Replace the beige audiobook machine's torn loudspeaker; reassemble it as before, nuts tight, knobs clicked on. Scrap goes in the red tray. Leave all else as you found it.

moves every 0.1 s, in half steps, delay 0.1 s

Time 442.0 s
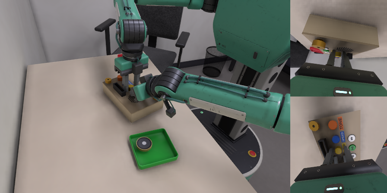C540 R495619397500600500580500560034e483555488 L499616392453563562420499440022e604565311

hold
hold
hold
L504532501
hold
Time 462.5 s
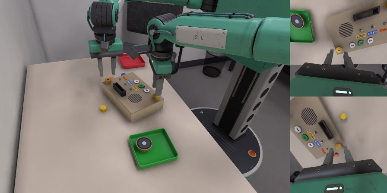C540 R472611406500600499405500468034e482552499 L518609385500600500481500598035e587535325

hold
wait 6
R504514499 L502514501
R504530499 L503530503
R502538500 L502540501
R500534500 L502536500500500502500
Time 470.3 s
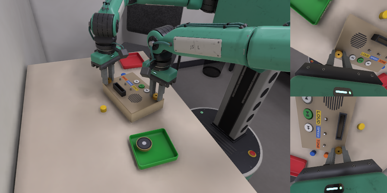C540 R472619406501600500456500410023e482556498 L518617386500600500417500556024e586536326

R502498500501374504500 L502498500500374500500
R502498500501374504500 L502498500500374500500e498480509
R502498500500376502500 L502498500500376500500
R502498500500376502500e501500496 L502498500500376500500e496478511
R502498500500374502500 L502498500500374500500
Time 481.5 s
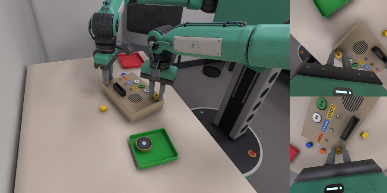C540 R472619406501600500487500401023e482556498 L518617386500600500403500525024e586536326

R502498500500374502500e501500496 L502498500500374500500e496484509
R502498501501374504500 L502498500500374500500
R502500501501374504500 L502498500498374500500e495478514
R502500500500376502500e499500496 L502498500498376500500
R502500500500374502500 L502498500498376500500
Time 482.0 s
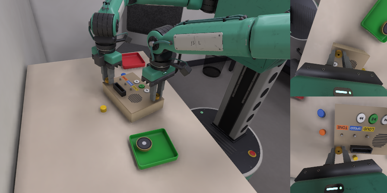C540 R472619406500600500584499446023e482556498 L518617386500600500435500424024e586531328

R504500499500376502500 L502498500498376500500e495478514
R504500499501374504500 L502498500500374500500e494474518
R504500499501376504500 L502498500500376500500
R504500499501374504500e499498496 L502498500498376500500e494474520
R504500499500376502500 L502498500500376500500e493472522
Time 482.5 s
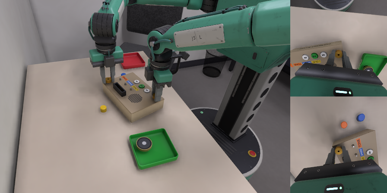C540 R472619406501600500586499551023e482556498 L518617386500600500539501408024e585524332

R504500499500374502500 L502498500500374500500
R504500499499374502500 L502498500500374500500e492470527
R504500499499376502500 L502498500500376500500
R504500499499376502500e500500498 L502498501500376500500e491468533
R504500499499384502500 L502498500500384500500
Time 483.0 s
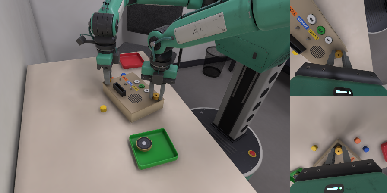C540 R472618406500600500491500600023e482556498 L518617386499600500600501496024e584515337

R504500499499424502500 L502498500500426500500
L502498500500470500500
R502500500500494500500
hold
hold
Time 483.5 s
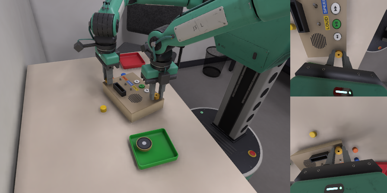C540 R472618406500600500448500586023e482556498 L518617386499600500592501539024e584511342

R502500501500552500510 L502498500500550500510e498518490
R502500501500600500509e499500496 L502500500500600500509
R502498500500624500500 L502500500500624500500
R503496497498624500500e501500496 L502498500500624500500e501542469
R504498499498626499500 L502498500500624500500
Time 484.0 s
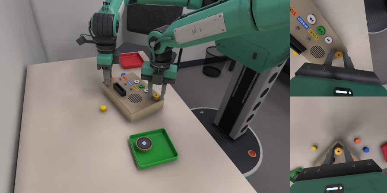C540 R472619406500600500513500599032e482556498 L518617386499600500596501473033e584516338

R502498501500626498500e499500496 L502498501500624500500e501538477
R502498501500624498500 L504500501500624500500
R502496500500624500500 L504500499500626500500e500532484
R502498500500626500500 L502500500500626500500
R502498500500626498500e501498494 L502498501500624500500e499530488
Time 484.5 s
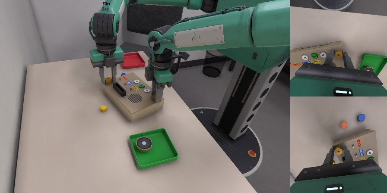C540 R472619406500600500595500531032e482556498 L518617385500600500518500402033e585524331

R502498500500624498500 L502498500500624500500
R502496500500624500500 L502498500500624500500e500526490
R504498499500624500500 L502500500500624500500
R502498501498626499500e500502498 L502500500500624500500e500522492
R502500501498626499500 L502498500500626500500
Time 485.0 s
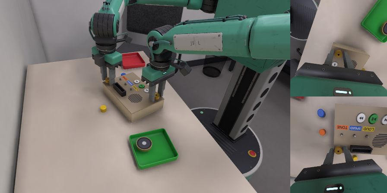C540 R473619406500600500570500428032e482556498 L518617386500600500420500441033e585531328

R502498501500624500500 L502498500500626500500e502520491
R504498499500624500500 L504500501500624500500
R502496500500626498500e501498494 L502498500500624502500e501520494
R502498500498626499500 L502498500500624500500
R502498500498626500500 L502498500500626500500e499518496
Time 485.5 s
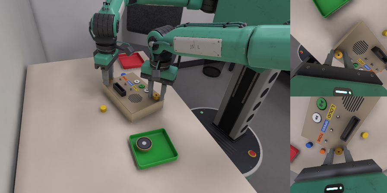C540 R472619406500600500466500406032e482556498 L518617386500600500411500546033e586536326

R502500501500624500500 L502500500500626500500
R502498500500616498500e501498494 L502498501500618500500e501514496
R502498500500576498500 L502498501500576500500
hold
L502498500
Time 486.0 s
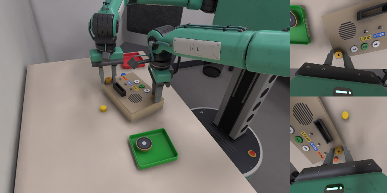C540 R472619406500600500405500468032e482556498 L518617386500600500481500598033e586540325

hold
R502498500500492502468 L502498500500492500468
R502498500500450502500 L502498500500450500500
R502496500500404502500 L502498500500404502500e497492505
R502496500500380502500 L502498500500380502500
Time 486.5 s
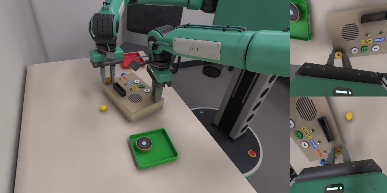C540 R472619406500600500415500447023e482556498 L518617386500600500459500591023e586540325

R502498501500376502500e499500496 L502498501500376500500e497484507
R502498501500376502500 L502498501500376500500
R502498500500376502500 L502498501500376502500e497484507
R502498500500374502500 L502498500500374502500
R504498499500374502500e501498494 L502498500500374500500e496482509
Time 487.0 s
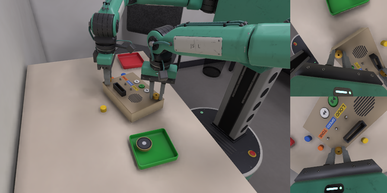C540 R472619406500600500510500400023e482556498 L518617386500600500400500504023e586535326

R504498499500376502500 L502498500500376500500
R504498499500376502500 L502498500498376500500e496480511
R502498500500376502500 L502498500498376500500
R502498500500376502500e501498496 L502498500498376500500e495478514
R502498500501376504500 L502498500498376500500
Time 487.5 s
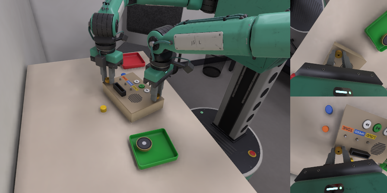C540 R472619406501600500594499465023e482557498 L518617386500600500453500412023e586530328

R504498499501374504500 L502498500498374500500e494472518
R504498499501374504500 L502498500500374500500
R504498499500376502500e499498496 L502498500498376500500e493470522
R504498499499376502500 L502498500498376500500
R502498500499374502500 L502498500500376500500e491472525
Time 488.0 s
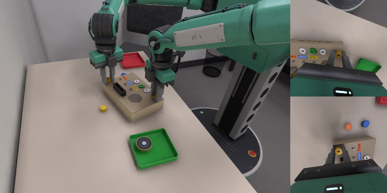C540 R472619406501600500572499569023e482556498 L518617386499600500559501419023e585523332

R502498500499374502500 L502498500500374498500
R504498499499374502500e500500498 L502498500500374500500e492470529
R504498499499376502500 L502498500500376500500
R504498499499384502500 L502498500500384500500e491470533
R502498500500424502500 L502498500500424500500
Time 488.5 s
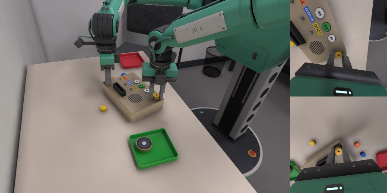C540 R472619406500600500470500595023e482556498 L518617386499600500599501517023e584514339

hold
hold
L502498500500500500500
R502498500498508500510 L502498500500508500510
R502498500498550500509e499498496 L502498501500550500509
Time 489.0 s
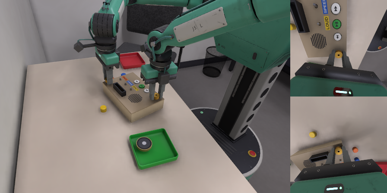C540 R472619406500600500449500586023e482556498 L518617386500600500592500539024e584511341

R502498500500594500500 L504500499500596500500
R504498499500620500500 L504500499500620500500e503540469
R504500499500624500500e499502496 L501500498500624500500
R502498501500624500500 L502498501500624500500
R502496501500624498500e501498496 L502498501500624500500e501538477
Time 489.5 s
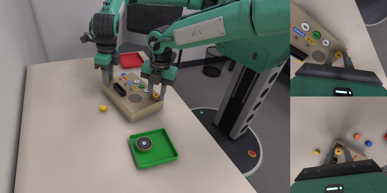C540 R472619406500600500535500594032e482556498 L518617386500600500588500453032e584518336

R502498500500626498500 L502500500500626500500
R502496500500626500500 L502498500500624500500e500532484
R502498500500624500500 L504498499500624500500
R502498500500624498500e499500496 L502498500500624500500e499528488
R502498501498626499500 L502500500500626500500
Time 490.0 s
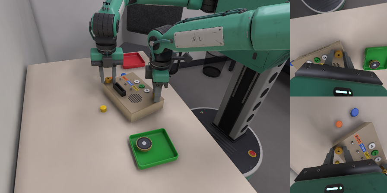C540 R472619406500600500600500510032e482556498 L518617386500600500496500400032e585526330

R502498500500626500500 L502498500500624500500e500526490
R502498501500624500500 L502498501500624500500
R502498500500624498500e501500496 L502498500500624500500e499522494
R502498500498624499500 L502500500500626500500
R502496500500626500500 L502500501500626500500e499524494
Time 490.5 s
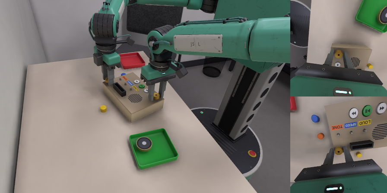C540 R472619406500600500552500415032e482556498 L518617385500600500409500460032e586533327

R504498501500626500500 L502498500500626500500
R502498500500624498500e499498496 L502498500500624500500e501518494
R502498500498624499500 L504498499500624500500
R502496500498626500500 L502498500500624500500e501514496
R504500501500626500500 L502500500500624500500
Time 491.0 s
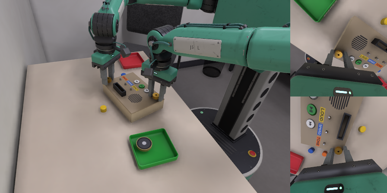C540 R472619406500600500446500416032e482556498 L518617385500600500424500565032e586538326

R502498500500616498500e501500494 L502498501500616500500e501516496
R502498500500574500500 L502498501500576500500
R502496500500530500500 L502498500500530502500
hold
hold
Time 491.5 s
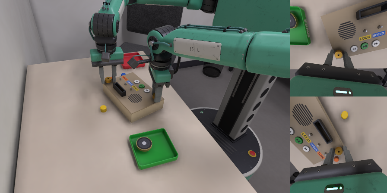C540 R472619406500600500405500468032e482556498 L518617385499600500481500598032e586541325

R502498501500448502468 L502498501500450500468e499494502
R502498501500400502500 L502498501500400500500
R502498501500376502500 L502498501500376500500e496488507
R502498500500376502500 L502498500500376500500
R502498500500374502500e501498494 L502498500500376500500e497484507
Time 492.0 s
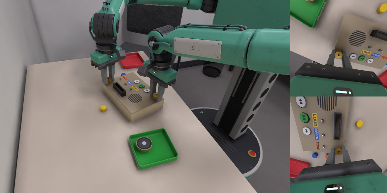C540 R472619406500600500446500416023e482556498 L518617386500600500424500565023e586539325

R502498500500374500500 L502498500500376500500
R502498500502376501500 L502496500500376500500e497484507
R502498500502376501500 L502498500500374500500e496482509
R502498500500376502500 L502498500500374500500
R502498500500374500500e500500498 L502498500500374500500e494482512
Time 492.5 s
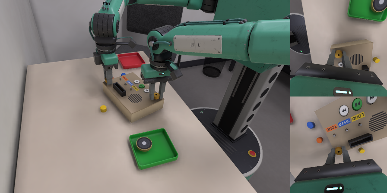C540 R472619406500600500552500415023e482556498 L518617386500600500408500460023e586534327

R502498500500374502500 L502498500500376500500
R502498500500376502500 L502498500500376500500e496480511
R502498500500376502500 L502498500500374500500
R502498500500376502500e501500496 L502496501500374500500e495476515
R502498500500374502500 L502496500498376500500
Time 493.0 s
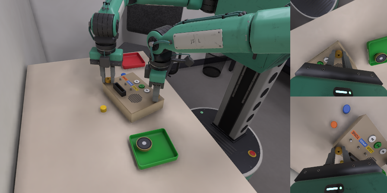C540 R472619406500600500600500509023e482556498 L518617386500600500496500400023e585528330

R504498499500374502500 L504498499500376500500e496472517
R504498499500376502500 L504498499500376502500
R504498499500376502500e501498496 L502498501500376502500e496472519
R504498499500376502500 L502498501500376500500
R502498501500374502500 L502498500500374500500e492472527
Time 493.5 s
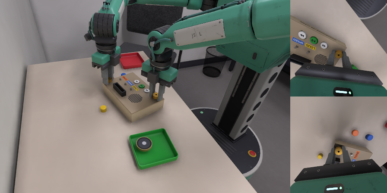C540 R472619406500600500535500594023e482556498 L518617386500600500588500452023e585520334

R502498501502374500500 L502496500500374500500
R502498501502384500500e501500494 L502496500500384500500e494468528
R504494499500426500500 L502494501500426500500
R504490499498470500500 L502490500500470502500
L502492500
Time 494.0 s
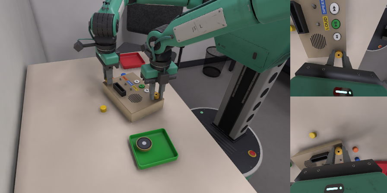C540 R472618406500600500450500586023e482556498 L518617386500600500592500539023e584512341

R502494500 L502494500
hold
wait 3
L502496501
hold
hold
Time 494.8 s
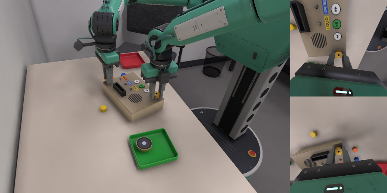C540 R472618406500600499449501586023e482556499 L518616386500600500592500539023e584511341

hold
R502482501 L502482500
R501466506500504502500 L503468497500502500500
R497458521500516502500 L515464484500512500500
R489466542500530500500 L530474468500524500500
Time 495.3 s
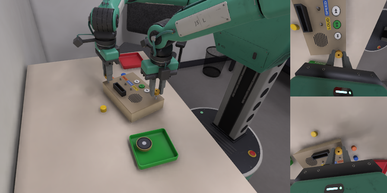C540 R472614407500600499451500587023e482554499 L518612385500600500592500538023e585510340

R480498571500550498500 L543496449500538500500
R474530590500564498500e507512581 L550520441500546500500e543520445
R470552599500570498500e512518586 L538542452500536500500e523528460
R473556595500566500500e514522579 L524554472500522500500e502536475
R480558572500550500500e513524555 L512562489e488558476
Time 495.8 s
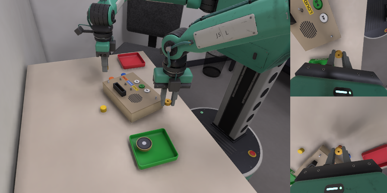C540 R466618428500600499499501600023e483555517 L528616373499600501600501508023e595512329

R487558542500530500500 L505562495e485564479
R496548517500514500500 L503554497500500500500
R501538506502506500500 L502540500
R502520501 L502522501
hold
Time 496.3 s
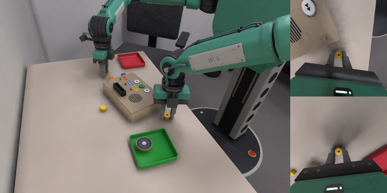C540 R463631436500600500519500598023e485560525 L528630373500600500600500505023e592523325

hold
hold
R502498500
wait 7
R502498500500500500511 L502498500500500500510
L502498500500500500507
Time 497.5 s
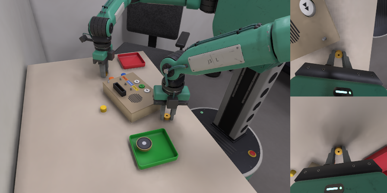C540 R463631436500600500519500598023e485561525 L528630373500600500600500505023e592524326

hold
hold
R502494500 L502496500
R504482499 L502486500
R505466497 L506470501
R509440488499506502500 L520448506500504500500
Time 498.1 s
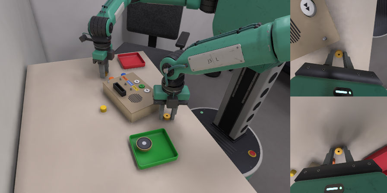C540 R463630436501600500519500598034e485560525 L528629373500600500600500505030e592523325

R518420473499514502500 L538434512500510500500
R534424443500526500500 L563432522500516500500e543452492
R546444415501538498500e484476422 L584438527500522500500e551450490
R554464397502546500500e485480401 L594440531500524500500
R557476392500548500500e488488396 L592440532500524500500e556460487
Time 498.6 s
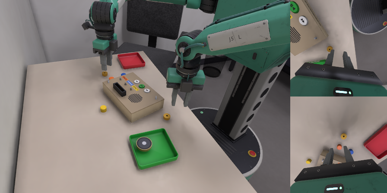C540 R469615425500600499536501593034e483555516 L540614377500600500600500495030e602513323

R559484394500550500500e493494393 L587444531500522500500e549462491
R558482396500550500500e500492393 L574450528500520500500e541466492
R553486403500546500500e505498398 L556468520500514498500
R544488418498538500500e508496418 L533478511500508498500
R528502446498524500500 L516488507
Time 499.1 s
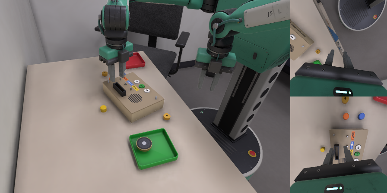C540 R483610398500600500572500569034e482552490 L560602384499600500597501477030e615503322

R516512474500512500500 L507496504500502500500
R506512492
hold
R500498502498500500500
hold
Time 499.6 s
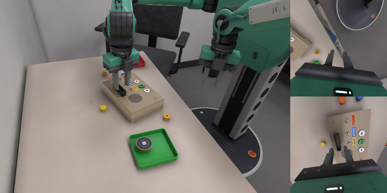C540 R487612390500600500580500560034e484552482 L562600384499600500597500475030e616502321

R500500502
R500504502
R500510502
R500520502
R500526502
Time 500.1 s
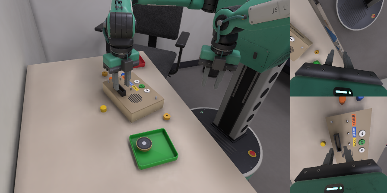C540 R487613390500600500580500560034e483553483 L562600384499600500597500475030e616502321

R500528502
R502526500
R502516501
hold
hold
